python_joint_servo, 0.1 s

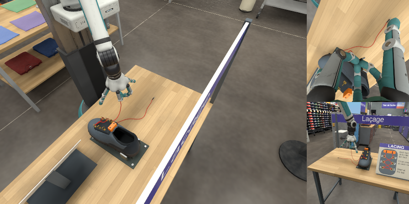R joints 21 44 104 9 33 -20, 554 -168 181, 2 8 -100, 99 -14 1, 1, tips 0 -8 134, 101 -33 139, 7 7 135, -6 6 134, -104 -34 137. Torso joints 859. Base. Camera 1028 -482 849, -39 46 -80, 76 65 0
arm.servo_j([0.368, 0.766, 1.812, 0.149, 0.573, -0.356])
arm.gripper.move(0.001)
arm.move_thumb(0.000, -0.008, 0.134)
arm.move_index(0.101, -0.033, 0.139)
arm.move_middle(0.007, 0.007, 0.135)
arm.move_ring(-0.006, 0.006, 0.134)
arm.move_little(-0.104, -0.034, 0.137)
torso.move(0.859)
base.move(0.000, 0.000, 0.000)

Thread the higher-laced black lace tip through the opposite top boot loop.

arm.servo_j([0.429, 0.749, 1.819, 0.265, 0.599, -0.186])
arm.gripper.move(0.000)
arm.move_thumb(0.000, -0.004, 0.131)
arm.move_index(0.104, -0.034, 0.137)
arm.move_middle(0.002, 0.003, 0.131)
arm.move_ring(-0.002, 0.003, 0.131)
arm.move_little(-0.100, -0.033, 0.139)
